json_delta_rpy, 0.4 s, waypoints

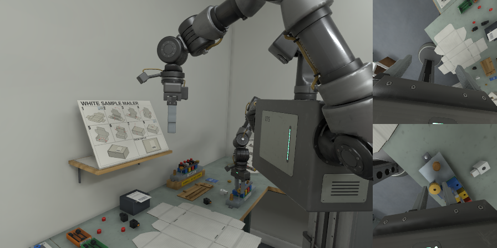R 51 -525 87, -1 0 -100, 41 -91 0, 36. L 457 9 522, 0 0 -100, 0 -100 0, 110. Camera 467 640 605, -8 -99 -12, -100 8 3

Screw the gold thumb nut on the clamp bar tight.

{"right": {"position": {"x": 0.0, "y": 0.0, "z": 0.4}, "rotation": {"roll": 0.5, "pitch": 0.0, "yaw": 45.5}, "grip": 0.16}, "left": {"rotation": {"roll": 0.0, "pitch": 0.0, "yaw": 0.1}}}
